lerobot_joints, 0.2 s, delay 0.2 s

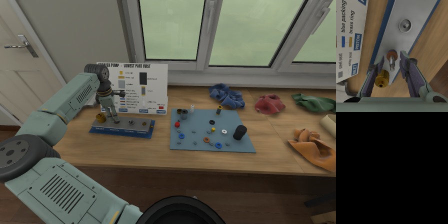R joints -84 95 87 81 86 94 65, 656 407 820, 0 0 -100, -88 -47 0, 40. Torso joints 587. Base. Camera 236 18 1321, 70 16 -69, 22 -98 0
{"j1.pos": -83.9, "j2.pos": 95.1, "j3.pos": 87.1, "j4.pos": 80.7, "j5.pos": 85.5, "j6.pos": 93.6, "j7.pos": 64.6, "grip.pos": 33, "t1.pos": 586.9, "forward.pos": 0.0, "left.pos": 0.0, "turn_left.pos": 0.0}

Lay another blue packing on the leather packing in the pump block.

{"j1.pos": -83.3, "j2.pos": 99.9, "j3.pos": 83.3, "j4.pos": 80.0, "j5.pos": 81.4, "j6.pos": 98.2, "j7.pos": 63.8, "grip.pos": 33, "t1.pos": 586.9, "forward.pos": 0.0, "left.pos": 0.0, "turn_left.pos": 0.0}
